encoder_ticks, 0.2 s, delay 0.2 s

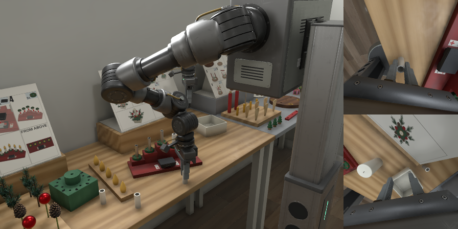R joints 92 17 -118 83 -63 5 107, 561 -171 965, 0 0 -100, 77 -64 0, 42. L joints 66 25 -126 121 -59 -42 59, 274 203 820, 0 0 -100, 85 -53 0, 19. Torso joints 874. Base. Camera -339 942 1432, 63 -69 -36, -74 -67 -2
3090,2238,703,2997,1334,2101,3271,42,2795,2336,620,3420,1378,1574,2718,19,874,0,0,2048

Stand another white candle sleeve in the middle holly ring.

3049,2277,644,2829,1395,2160,3031,42,2795,2337,620,3420,1379,1575,2717,0,874,0,0,2048
